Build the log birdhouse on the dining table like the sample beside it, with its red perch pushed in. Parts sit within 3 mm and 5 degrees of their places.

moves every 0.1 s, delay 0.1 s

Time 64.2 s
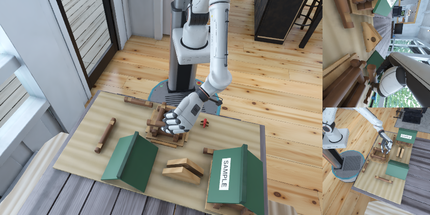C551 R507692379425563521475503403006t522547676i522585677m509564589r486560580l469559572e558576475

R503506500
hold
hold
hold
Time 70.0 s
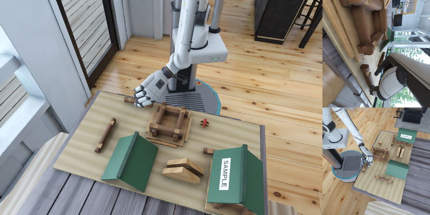C551 R473706430429567523470501405023t521536676i522598678m509562605r486557594l470556584e541566493

R501510501t500503500i500496500m500500501r499500500l500500501
R500506501t500508501i500491501m500500501
Rt499508501i500491501r500500501
R500500500t500502500i500499499
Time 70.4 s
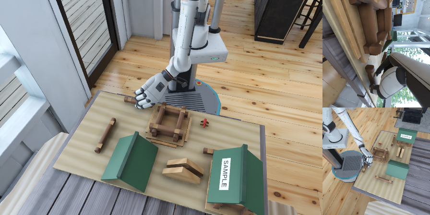C551 R474711430429567522470500405013t522542677i522591679m509562605r485557594l469556585e540569488

Rt500506499i501492498m500500498r500500498l501500499
Rt501511497i502487497m500499495r500500496l501500496
Rt501516496i502484496r500500496l501501496
Rm500500495r500500496l501501496
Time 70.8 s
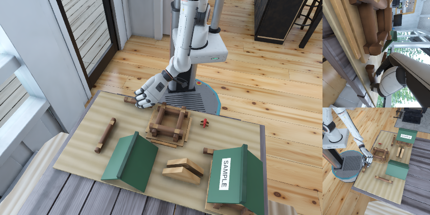C551 R474710430429567522470500405006t521546676i523585678m509561602r486557591l470556582e540569488

Ri502487496m500500495r500500496l501501496
Rr500500496
R500494501t502515496m500500496r500501496l500501497
R501484501m500500496r500501496l500501497
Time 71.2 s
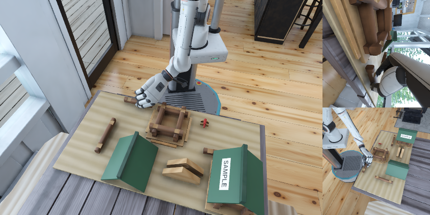C551 R474710430429567522470500404005t521546676i523584678m509561597r486557586l470557578e540569488

R505472499
R513463495m500500496r500501496l500501497
R522463492
R530468488m500501497r499501497l500501498
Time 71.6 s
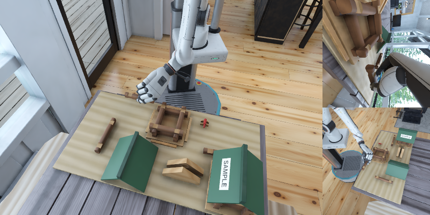C551 R477698428429567521471499404005t521547676i523585678m510562592r486558582l469559574e544564497

R536476485m500502498r499502498
R543480482
R547486481
R549492480
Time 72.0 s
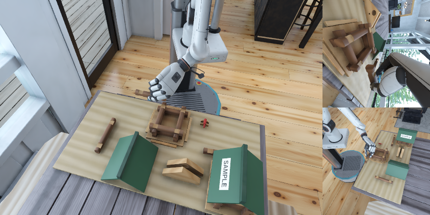C551 R491688422429567521471499404006t521547676i523585678m510564590r486560580l469559573e552560504

R549500480
R547509481
R539515484
R523517490
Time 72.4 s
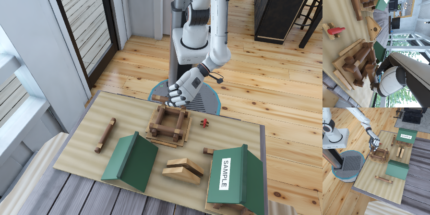C551 R514689412429567522471500404006t521547676i523585678m510564590r486560580l469559573e558562498

R510514496
R502507500
hold
hold
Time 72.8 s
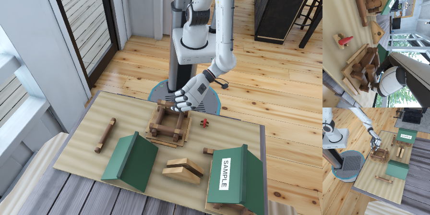C551 R518694410429567522470500405006t521547676i523585678m510564590r486560580l469559573e561565492

hold
R500503502498499500500
R500507503496499500500
R500508502497499500500
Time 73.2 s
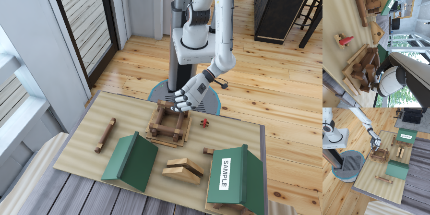C551 R518695410429567520471498404006t521547676i523585678m510564590r486560580l469559573e561565492

R500507501
R500506501
R499505501
R499504501
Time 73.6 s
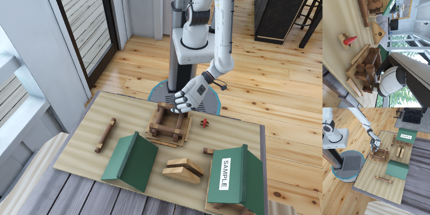C551 R518698410429567519472496404006t521547676i523585678m510564590r486560580l469559573e562567490

R500503501
hold
hold
hold
Rt501507498i501493498
